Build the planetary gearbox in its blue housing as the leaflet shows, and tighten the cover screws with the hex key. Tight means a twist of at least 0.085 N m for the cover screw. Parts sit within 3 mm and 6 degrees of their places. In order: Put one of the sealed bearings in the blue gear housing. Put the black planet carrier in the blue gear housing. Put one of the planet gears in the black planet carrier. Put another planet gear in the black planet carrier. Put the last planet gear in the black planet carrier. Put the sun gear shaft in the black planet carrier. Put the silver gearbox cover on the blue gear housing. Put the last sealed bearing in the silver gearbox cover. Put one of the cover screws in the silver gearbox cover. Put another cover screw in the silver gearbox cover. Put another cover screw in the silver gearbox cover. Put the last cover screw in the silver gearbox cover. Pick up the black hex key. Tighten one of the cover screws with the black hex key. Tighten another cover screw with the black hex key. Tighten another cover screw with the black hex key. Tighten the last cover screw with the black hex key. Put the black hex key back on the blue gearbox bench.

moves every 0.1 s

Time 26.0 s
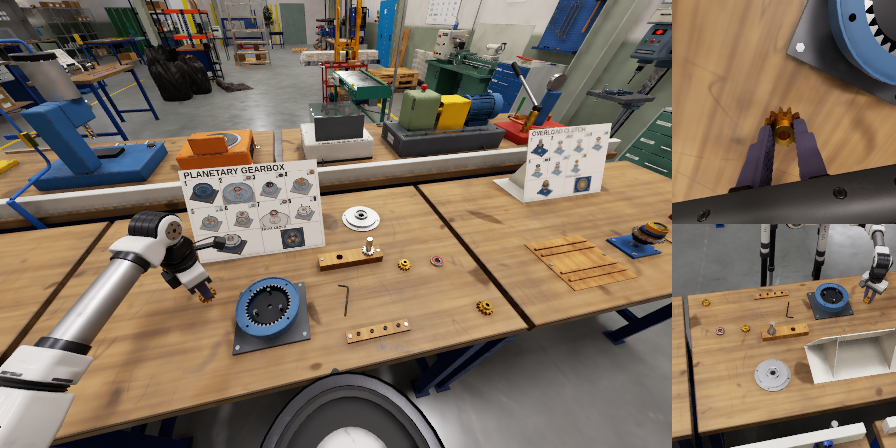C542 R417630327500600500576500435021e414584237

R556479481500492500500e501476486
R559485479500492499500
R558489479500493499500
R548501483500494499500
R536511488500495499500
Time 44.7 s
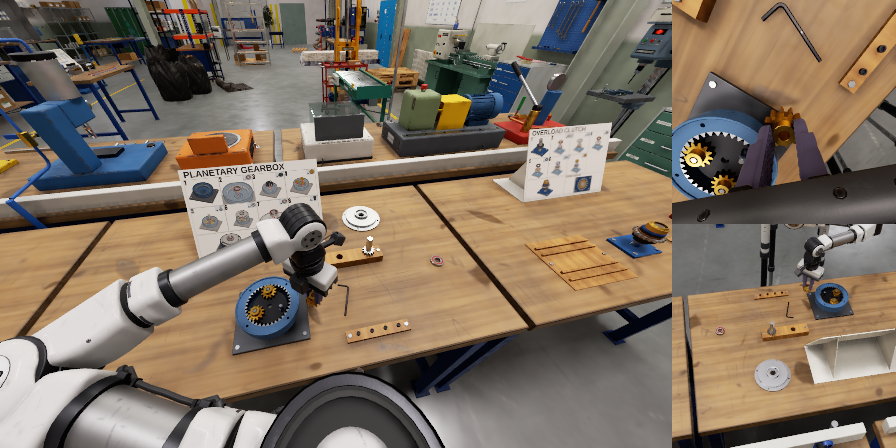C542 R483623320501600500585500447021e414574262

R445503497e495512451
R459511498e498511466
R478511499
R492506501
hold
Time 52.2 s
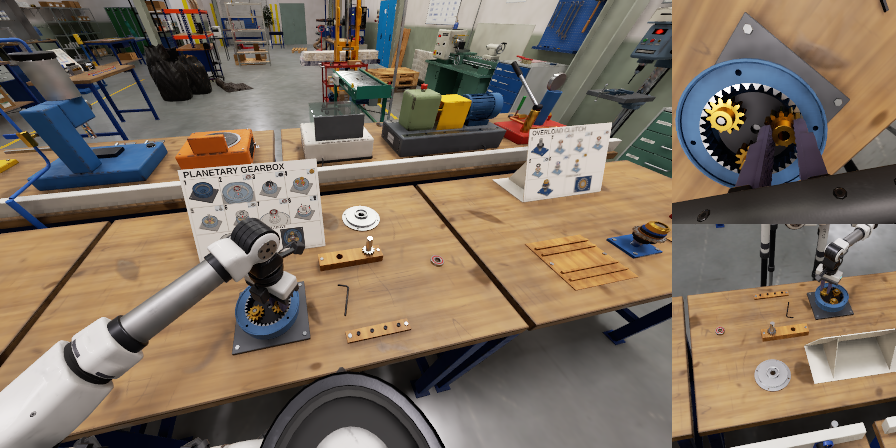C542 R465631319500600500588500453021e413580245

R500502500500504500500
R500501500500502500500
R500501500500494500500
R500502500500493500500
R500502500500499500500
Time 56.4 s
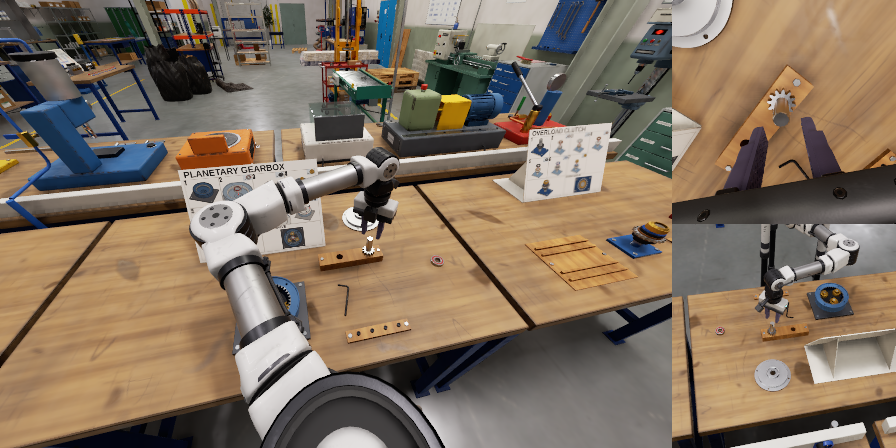C542 R527621372500600500588500453035e452570321

hold
R500504501
R499509503
R499516503
R500520502
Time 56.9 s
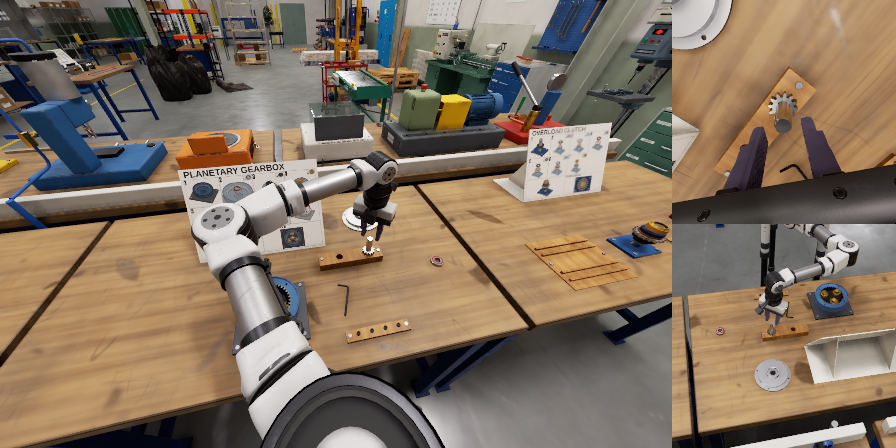C542 R527625372500600500588500453035e452571322

R501521500
R501520500
R500515500500500500465
R500508500
hold
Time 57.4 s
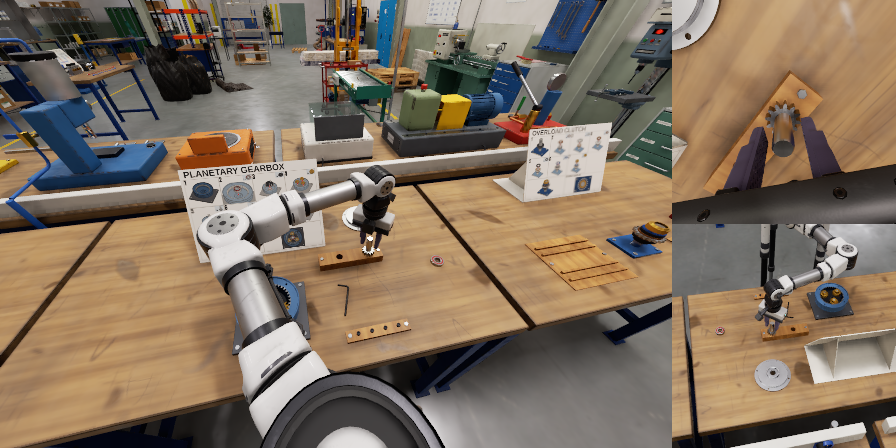C542 R527633373500600500588500453035e452575322

R500500500
hold
hold
hold
hold
R500488500
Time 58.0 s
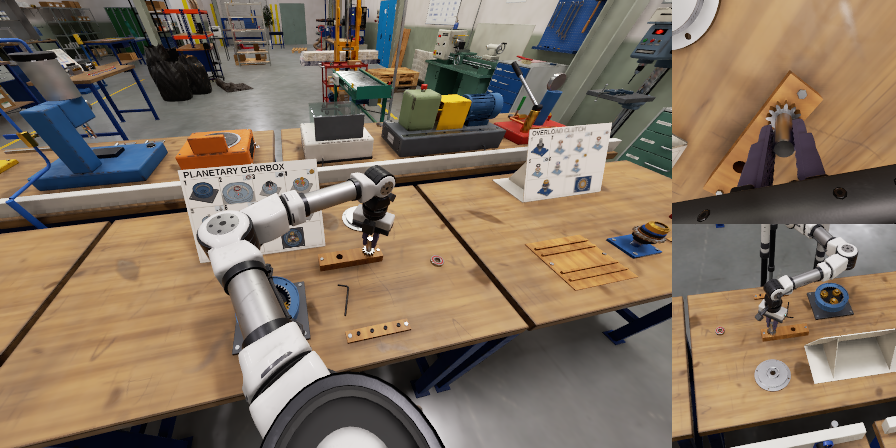C542 R527633373500600500588500453019e452575322

R497476498
R484469489
R469472479
R455479469500501500500e459494464
R448486463e454500455
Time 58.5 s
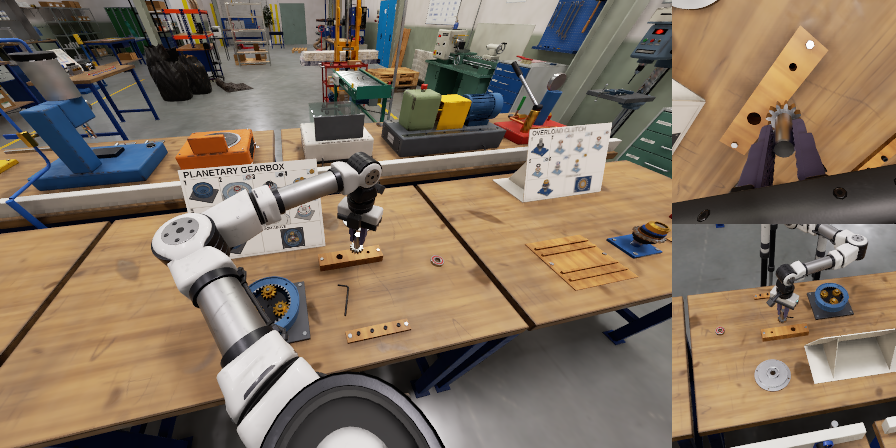C542 R513620363500600501588500453019e442570313

R444492460
R443493459499501500500
R443494459500502500500
R443494459
R443493459
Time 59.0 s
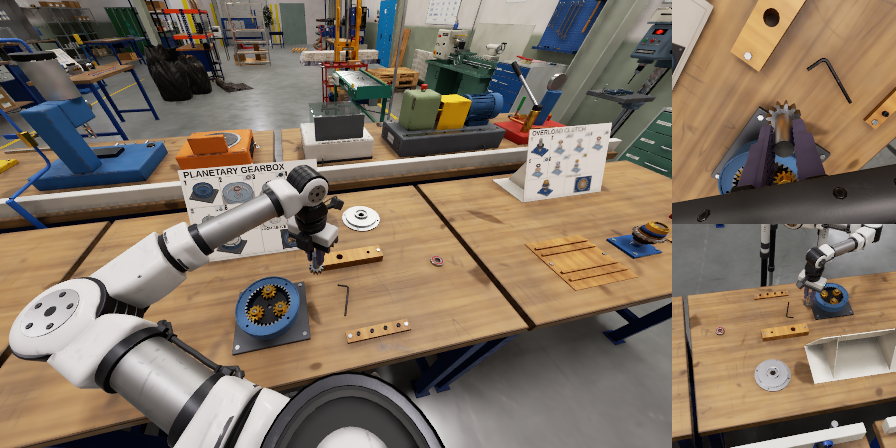C542 R484617341500600501587500451019e420571282

R443494459499501500500
R444496460499502500500e485495427
R446500462e491492427
R458509470
R474518480
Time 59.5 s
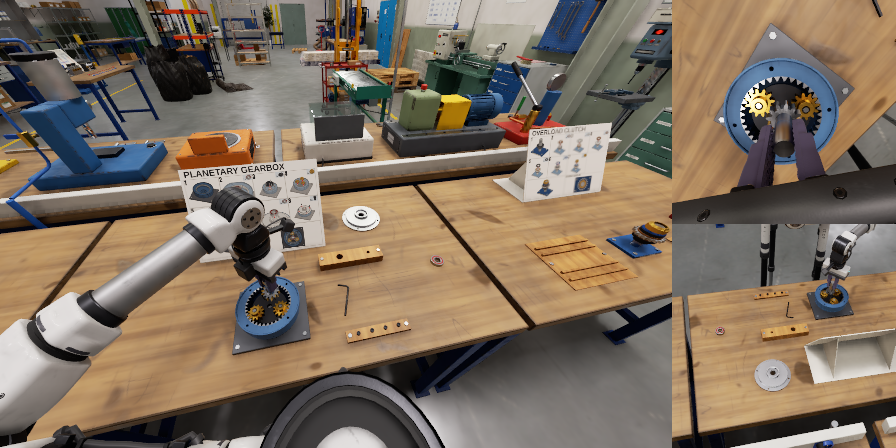C542 R459618323501600500586499450019e413571247

R488516491
R496508498
hold
hold
R500499500
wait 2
R500500500500497500500
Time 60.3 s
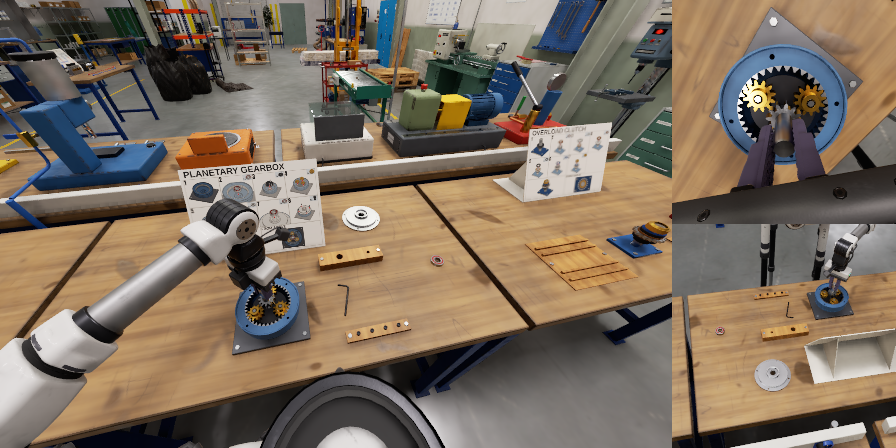C542 R457622322500600500586500450019e413573243

R500501500500493500500
R500503500500494500500
R500504500
R500505500
R500505500
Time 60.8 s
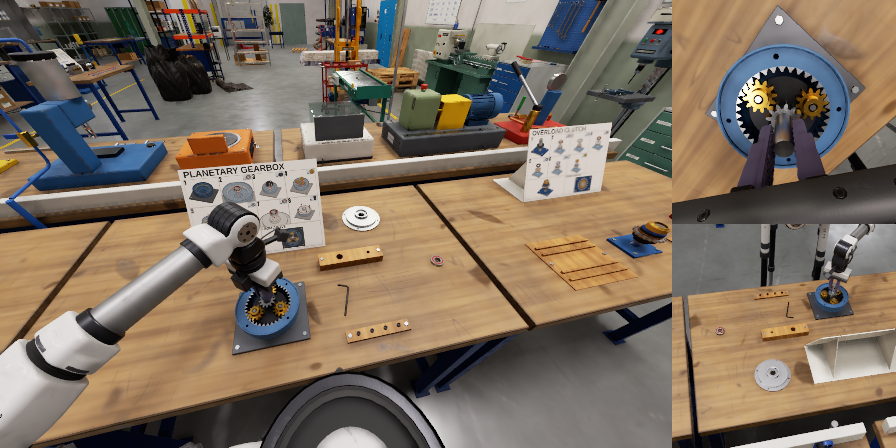C542 R457624322500600500589500455019e413574243

R500505500
R500505500
R500505500
R500505500
R501505500
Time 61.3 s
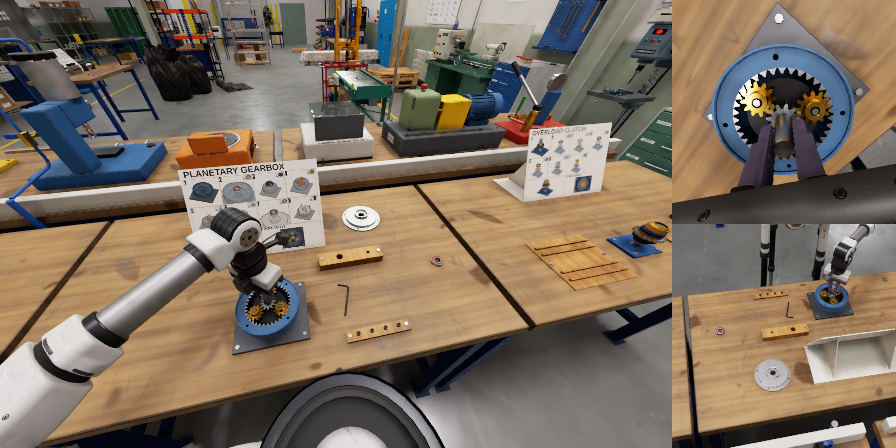C542 R457627322500600500589500455019e413575243

R501505500
hold
hold
hold
R500500500500500499510
hold
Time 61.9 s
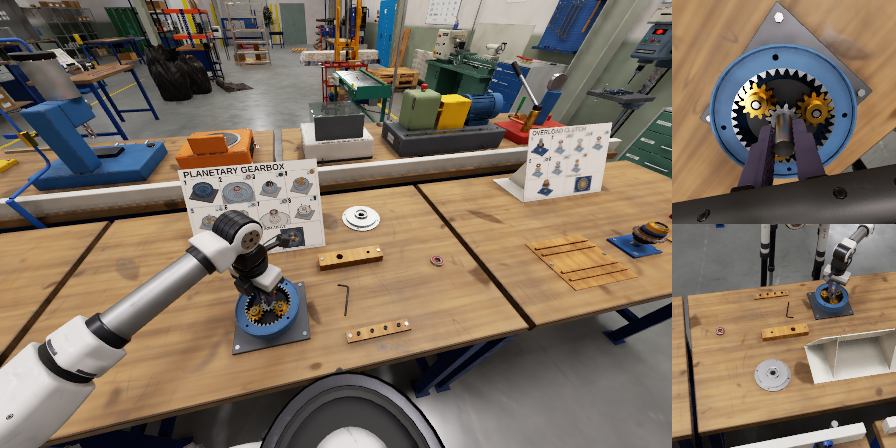C542 R457628322500600500589500455019e413576243

hold
hold
hold
R500499500
hold
hold
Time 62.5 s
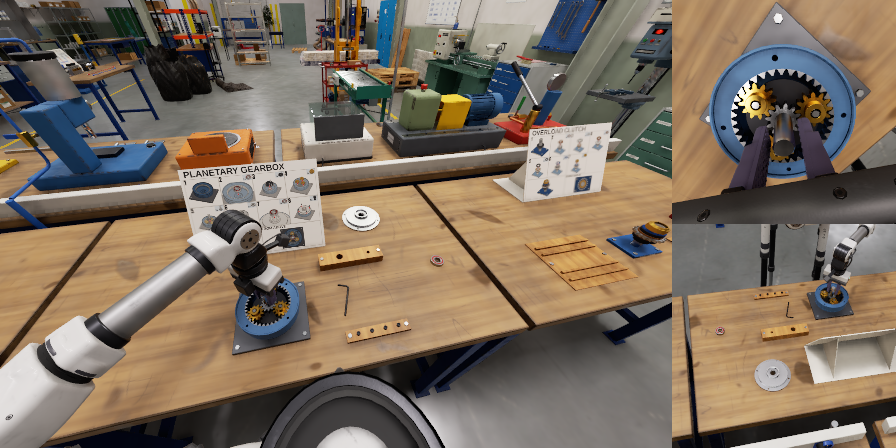C542 R457628322501600500589499455029e413576243

hold
R500483500
R502468502500500500540
R513469515
R527482530
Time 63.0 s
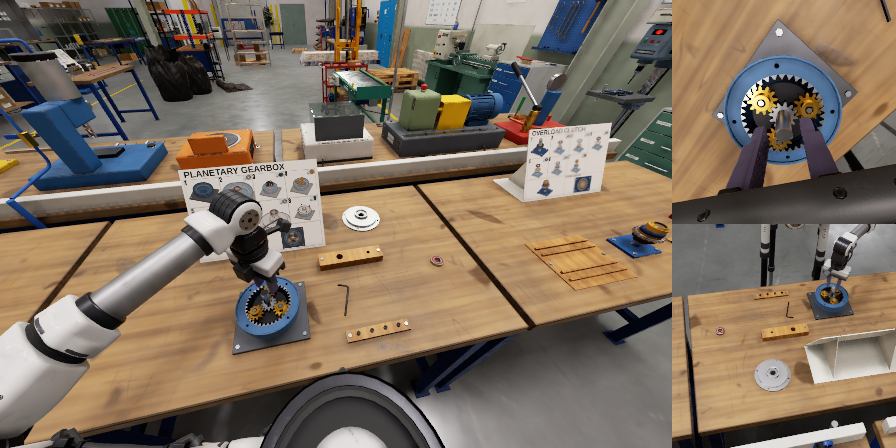C542 R460618326501600500590499455040e413571247

R538497543
R544507549
R546512551500500500500
R546513551
R545514552e528507567
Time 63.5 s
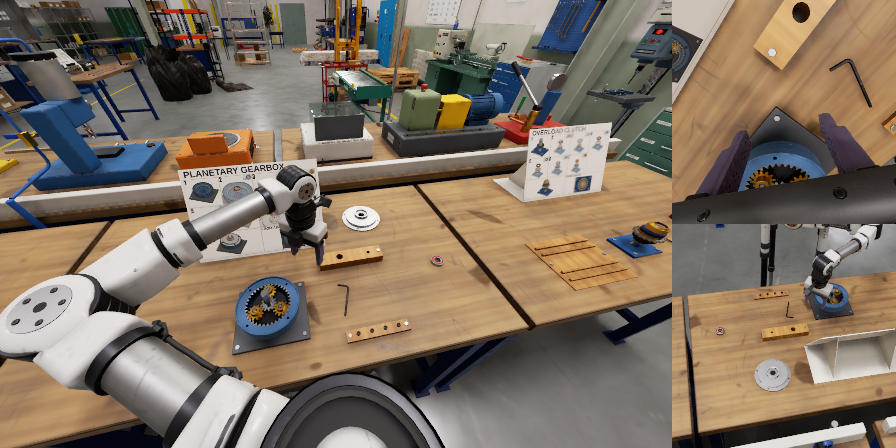C542 R483621351500600499590499455069e420568281

R544514554
R542514555
R540515556
R538515558
R536515559500500500500
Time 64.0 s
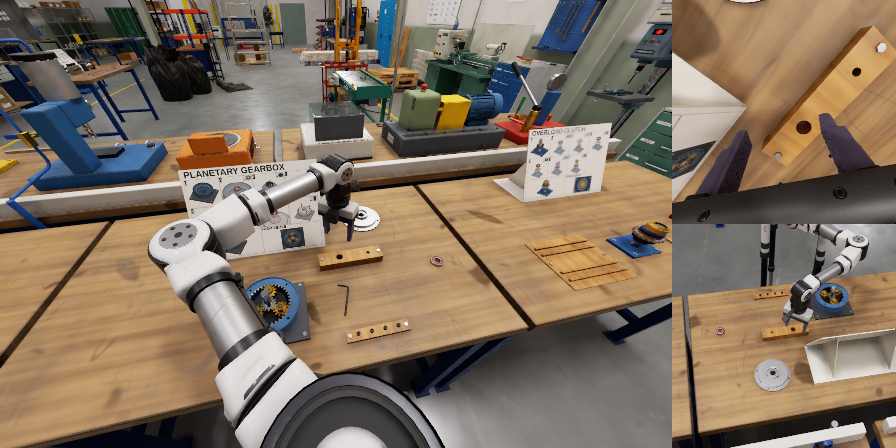C542 R504628381501600499590499455069e440572312

R534515560
R533515560501500501500
R532515561
R531515560
R526514553
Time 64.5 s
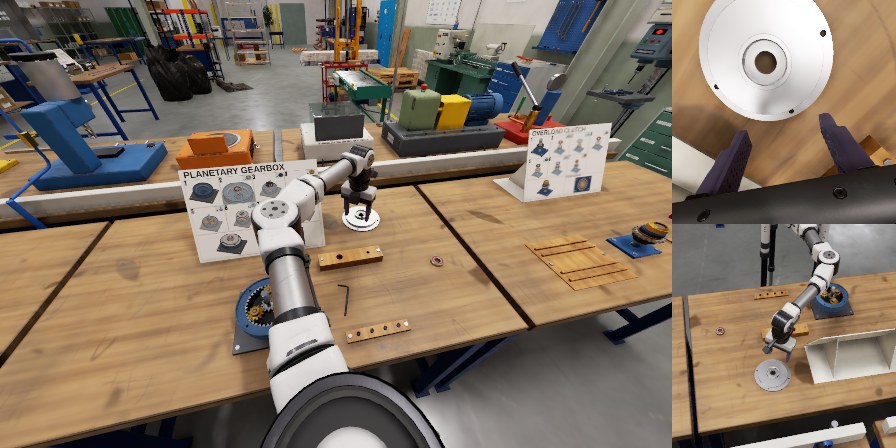C542 R521635411501600499590499456069e472576332

R521512544
R514508531
R506504515
hold
hold
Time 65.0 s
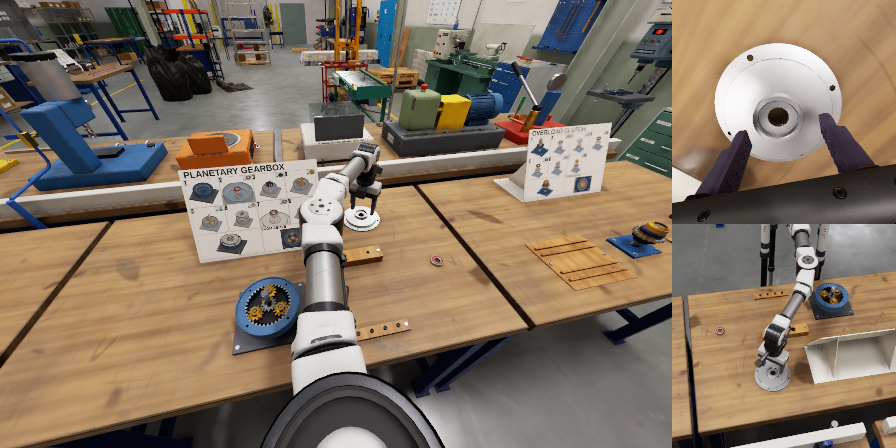C542 R526637422500600500590500455069e493578337

hold
hold
R500502504
R499505507
R499508505
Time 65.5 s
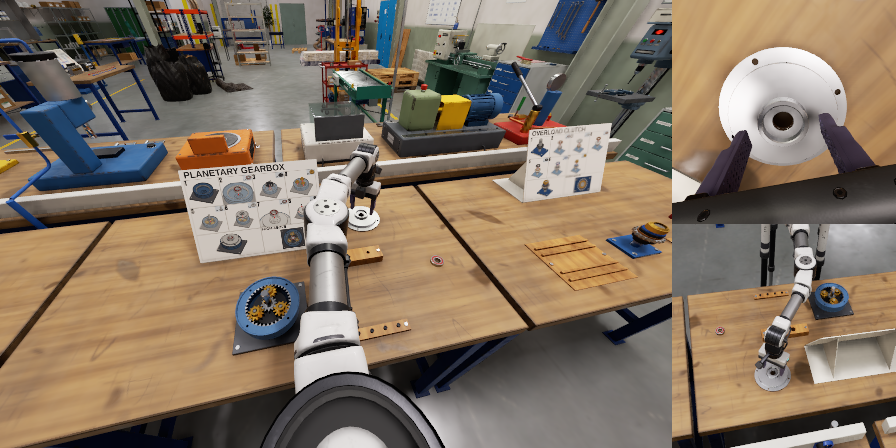C542 R525639424500600500590500455069e495579338

R499511502
R499512500
R500513500500500500460
R501509500500500500460
R501505500500500500460
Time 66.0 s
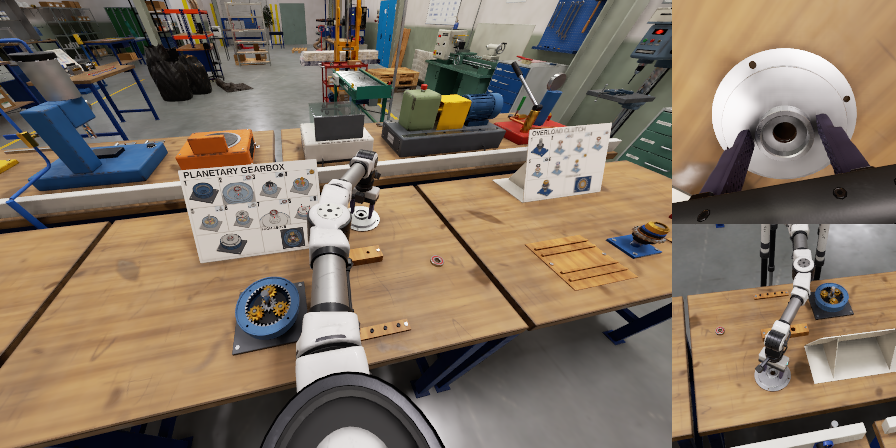C542 R525644424500600500590500455057e497582338

R500501500500500500460
R500500500500500500490
R500500500500500500490
R500500500500500500490
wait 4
R498487488500501500500
R496474474500503500500
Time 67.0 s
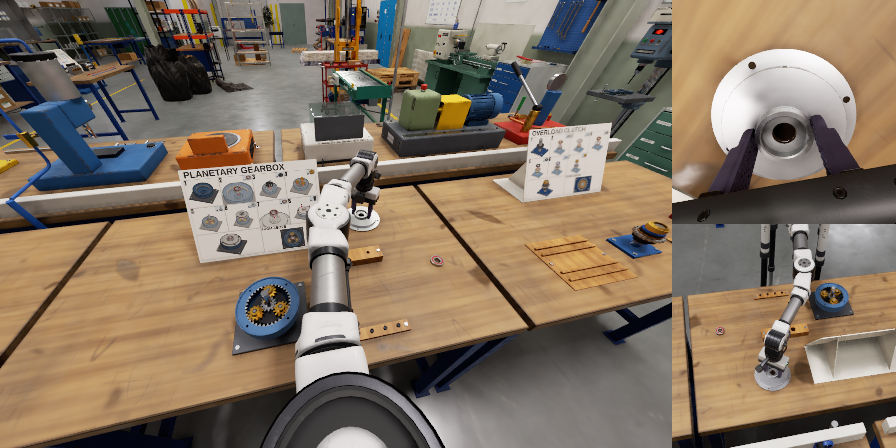C543 R525643422500600500589500455054e493581337

R492469460500504500500
R492474451500504500500
R487479445500504500500
R481480443499504499500e441493473
R473479443499504499500e444492469
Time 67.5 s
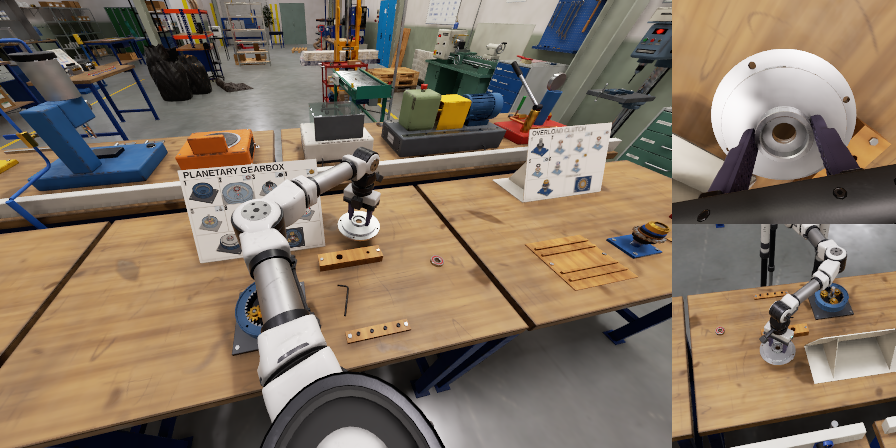C543 R519632397500600501586501449054e461574327

R468479445499505499500
R464480447499505500500
R462480449499505500500
R460481451500504500500
R458480452500504500500
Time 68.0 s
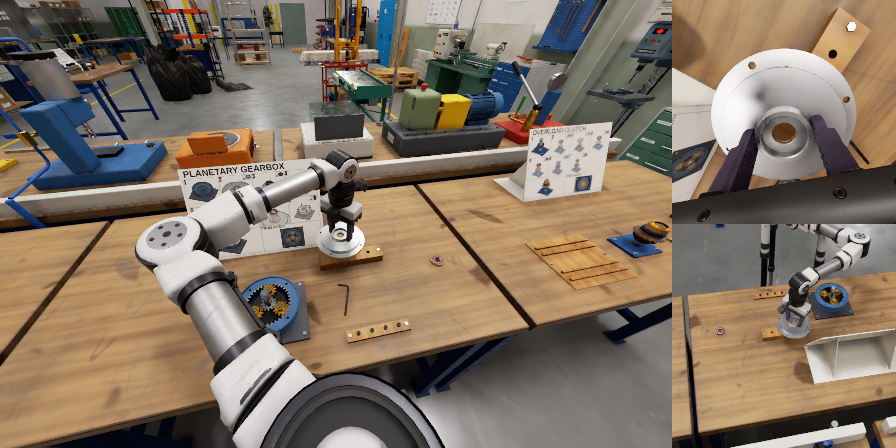C542 R501622370500600501581500442054e436568307

R456480452499505500500
R456481453499505500500
R456481454500505500500e471499445
R456481454500504500500
R456482454500504500500
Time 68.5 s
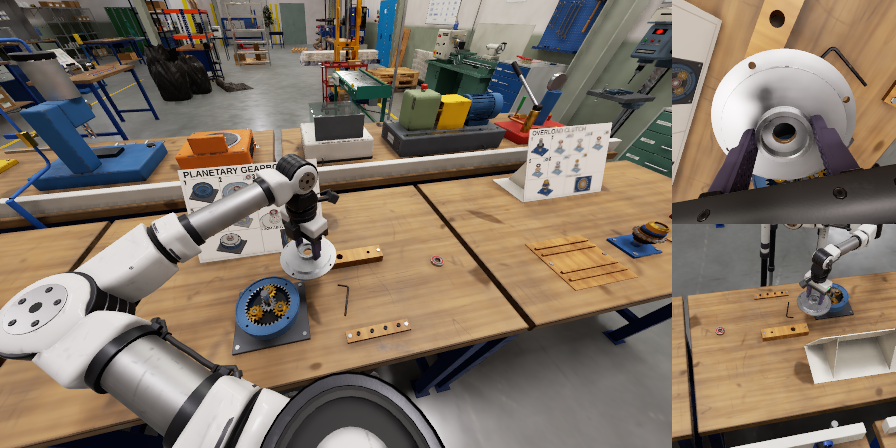C542 R479613346501600501576500435054e419567278

R455483453499505501500e484494436
R456489454499505501500e489486430
R457498455500504500500e494494430
R468511466500503500500e497506448
R482523481500503500500
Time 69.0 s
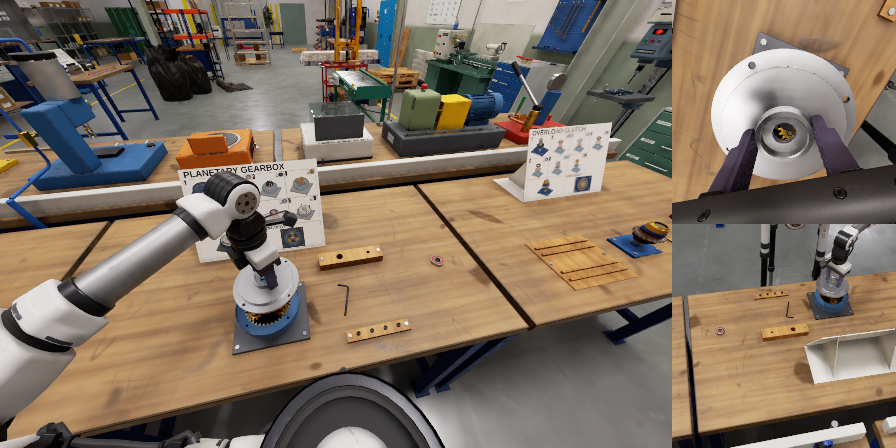C542 R458611324500600501571500430054e414566246

R494522494
R499512499
hold
R500499499
hold
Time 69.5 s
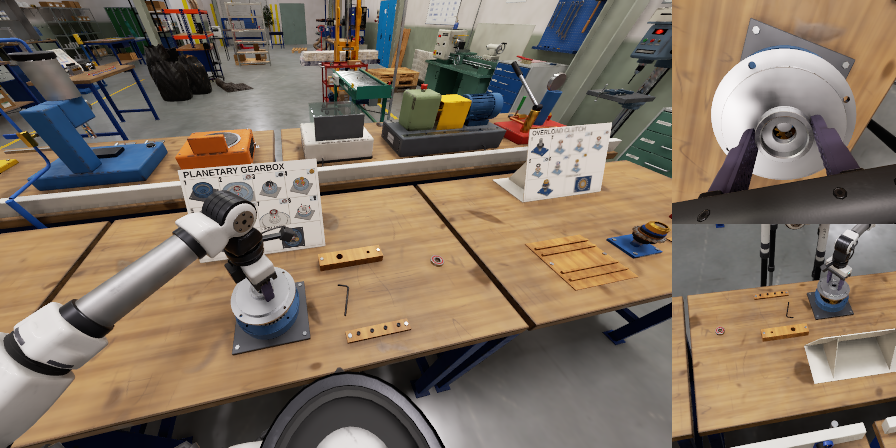C542 R457618322500600500570500429054e414569243

hold
R500501500499500500500
R501503501
R501506501499499500500
R501508500
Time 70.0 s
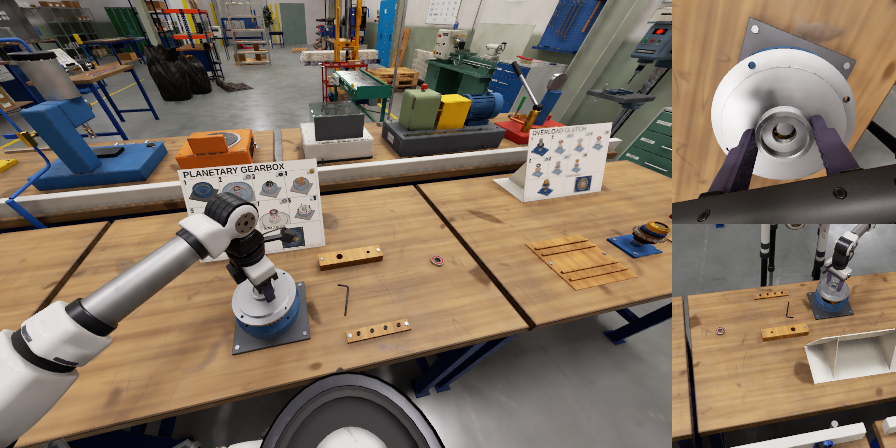C542 R457620322500600499571499429054e414569244

R500511500
R500513500
R500513500
R500512500
R500509500
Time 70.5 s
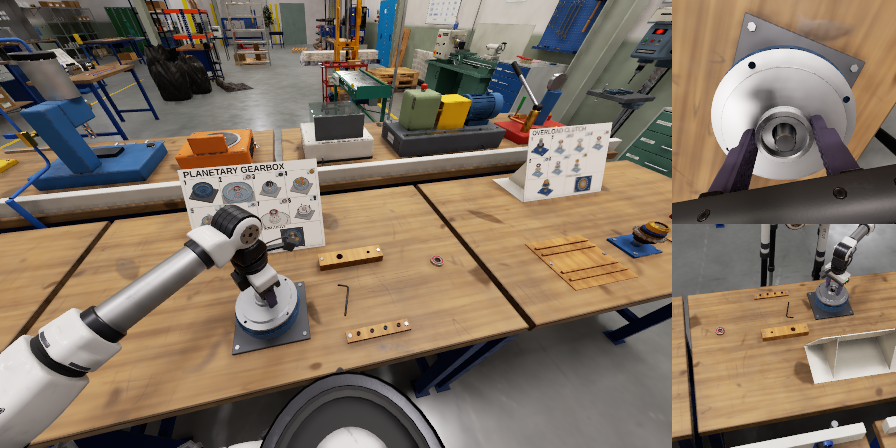C542 R457627322500600499571499429054e413573244

R500507500
hold
hold
hold
R500499499
hold
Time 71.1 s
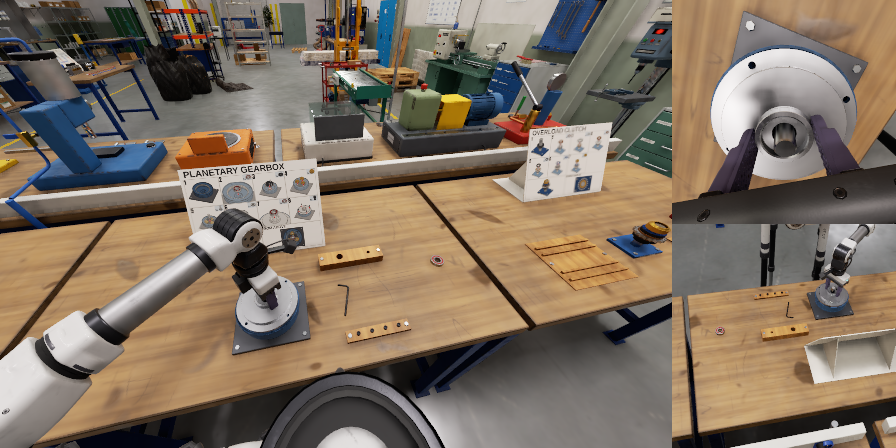C542 R457628322500600499571499429054e413574243

R500500500
R500501500
R500502500
R500502500
R500501500
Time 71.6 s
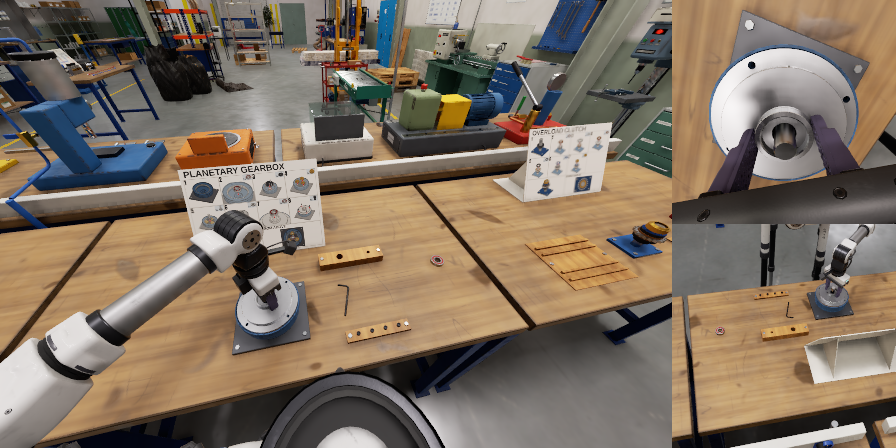C542 R457629322500600499571499429054e413574244

hold
hold
R501502500500500500510
R501501500500500500509
hold
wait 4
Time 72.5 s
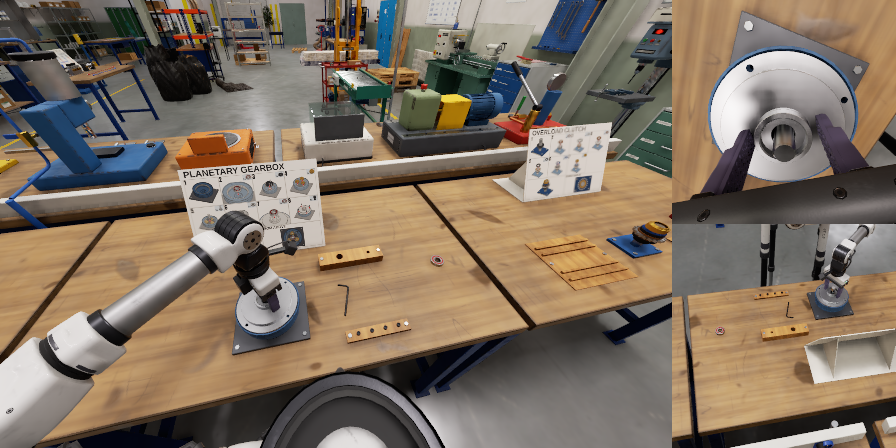C542 R457629322500600499571499429063e413574244

hold
R499500500500500500460
R499500500500500500460
R500500500500500500490
R500500500500500500490
R500500500500501500490
R500500500500502500500
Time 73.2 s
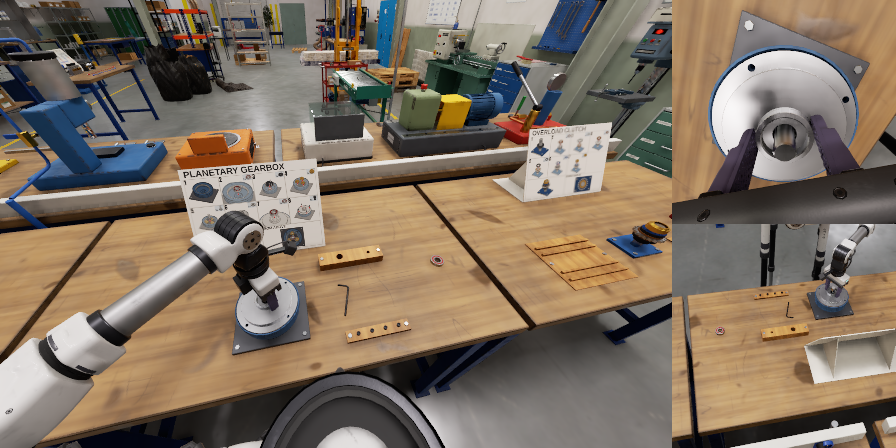C542 R457629322500600499570499429054e413574244

R500500500500502500500
R499500500500502500500
hold
hold
R500500500
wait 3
R500500500500500500510
R500500500500500500508
hold
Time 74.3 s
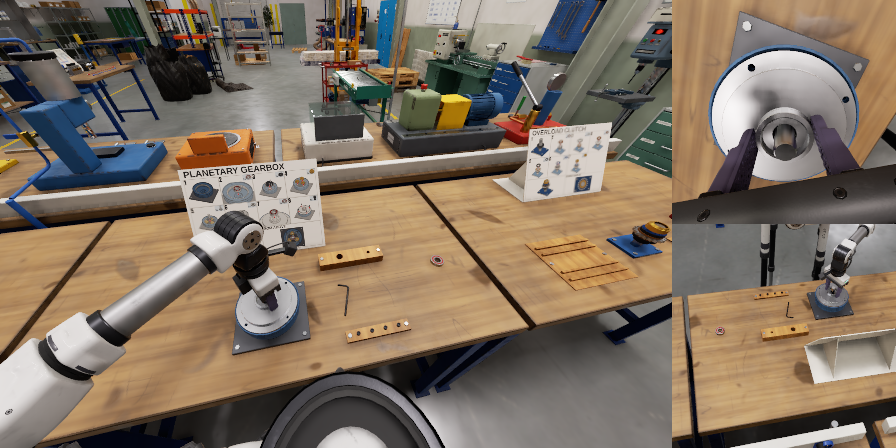C542 R457629322500600499569499427054e413574243

hold
hold
hold
hold
hold
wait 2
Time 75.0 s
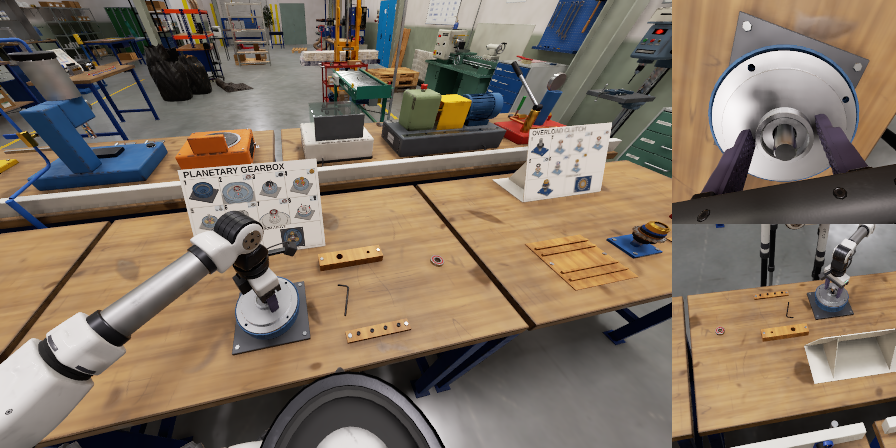C542 R457629322500600499569499427062e413574243

R500489500
R503479501500500500495
R519478507
R538486513
R554496518
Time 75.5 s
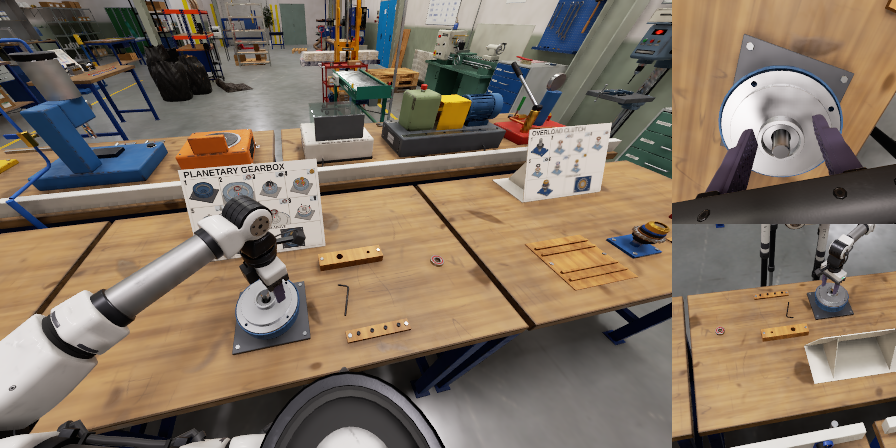C542 R464622325500600499569499427057e414569251

R562505521
R565510522
R565512522e521502571
R565512522
R565512522
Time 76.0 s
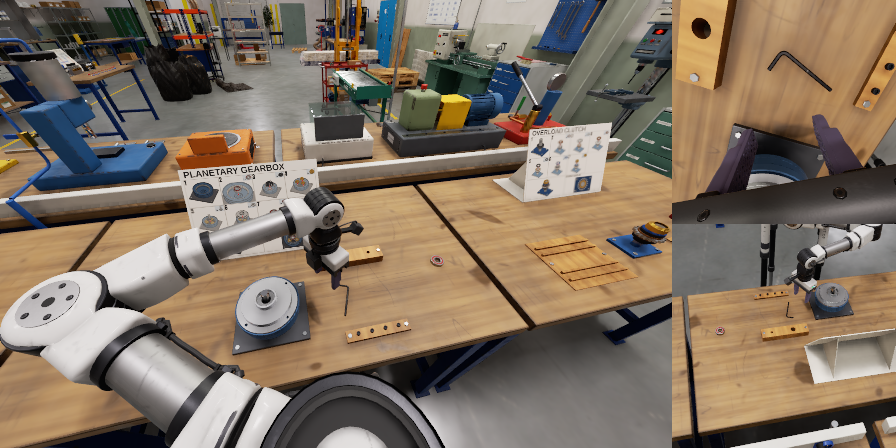C542 R497626336500600499569499427057e423568286

R565512521
R565512522
R564512522
R564512522
R565512522
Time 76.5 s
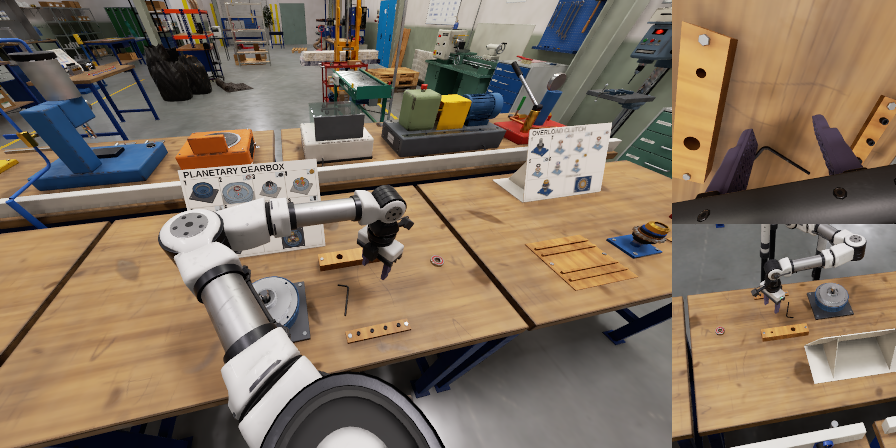C542 R531632348500600499569500427057e446569317

R565513522e559510540
R565513523e559512534
R564513523500500500500e562512529
R564512523
R563512522
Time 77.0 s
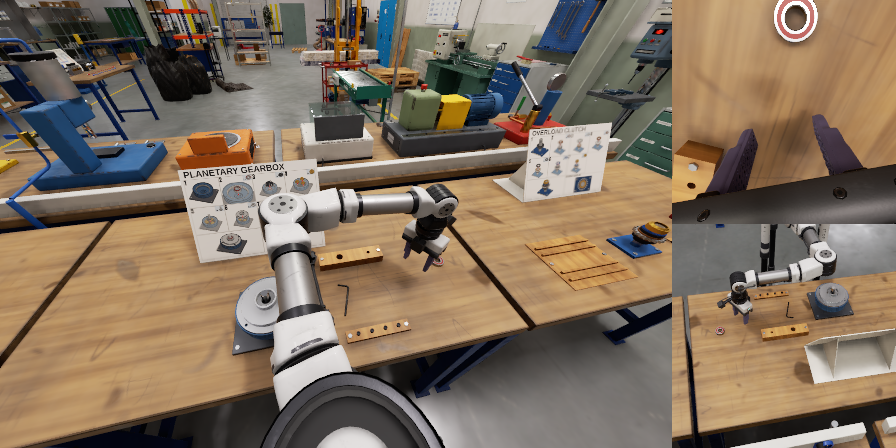C542 R565639359500600499569499427057e479574334

R558512521
R549510518
R530506511
hold
hold
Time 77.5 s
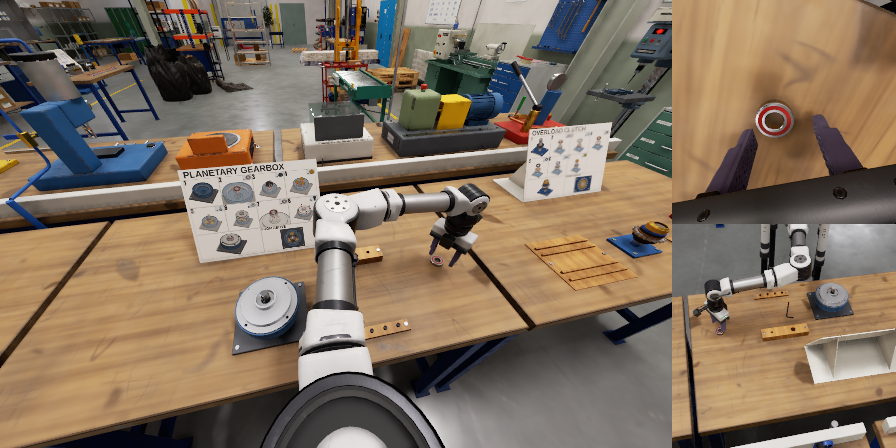C542 R585642366500600499569500427057e500577338

hold
R500500501
hold
R499501503
R498503507
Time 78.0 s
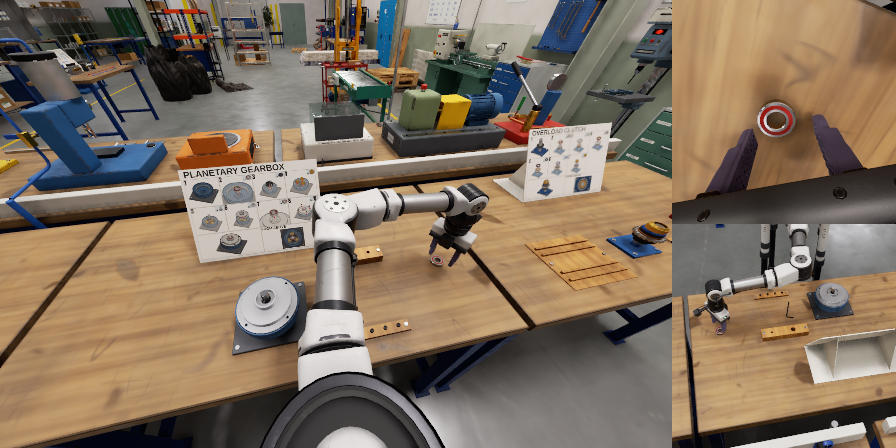C542 R585642367500600500569500427057e500577338

R499506508
R500508504
R500509501
R499510500
R500509500500500500460
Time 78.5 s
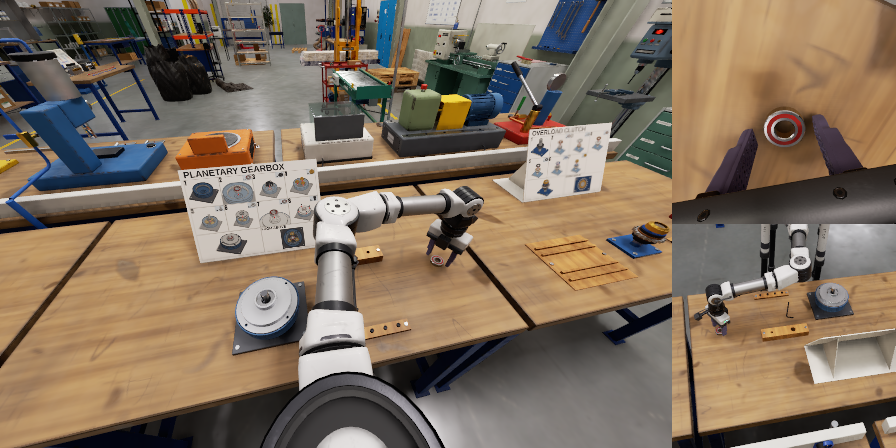C542 R585646369500600500569500427057e500579338

R500506500500500500460
R500502500500500500460
hold
R500500500
R500500500500500500460
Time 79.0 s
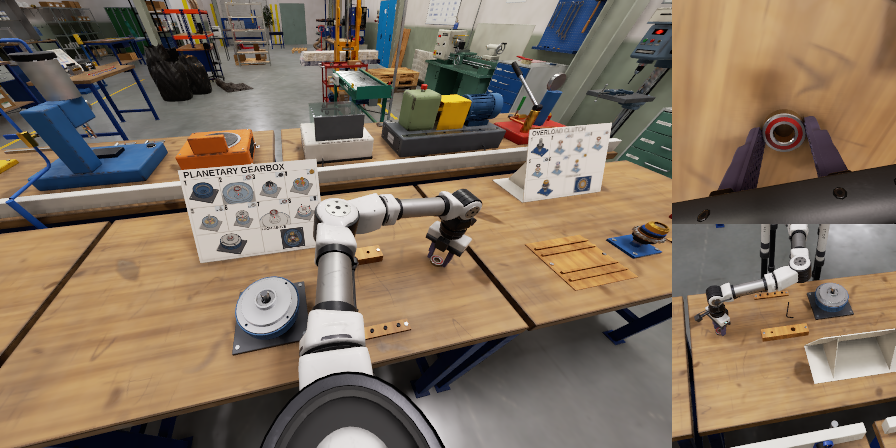C542 R585648369500600500569500427042e500580338

R500500500500500500490
R500500500500500500490
R500500500500500500490
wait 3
R487488497
R472477494
R453478492
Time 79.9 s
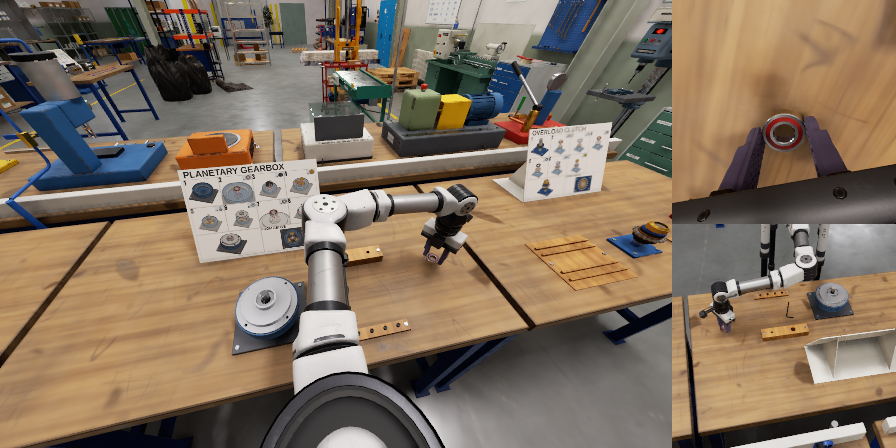C542 R577642367500600500569500427041e494577338

R442487489
R441494489500500500500
R449495490
R469497493
hold
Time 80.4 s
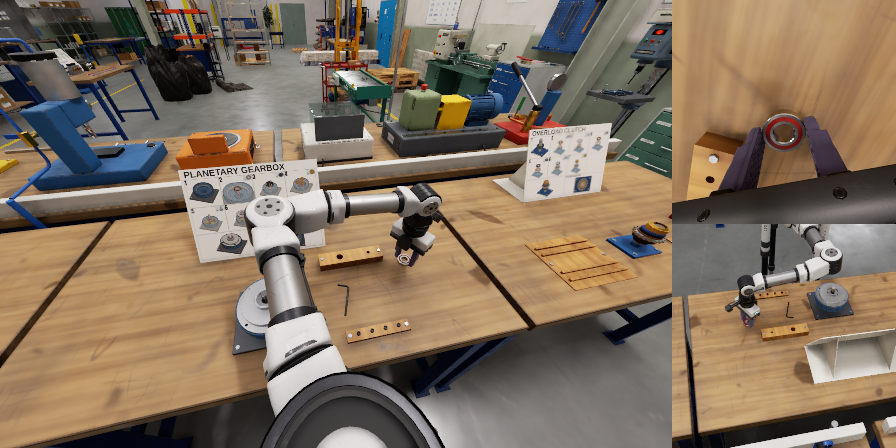C542 R554639362501600500569500427041e469573331

hold
R500500501
B499500500
B490500500
B475501500
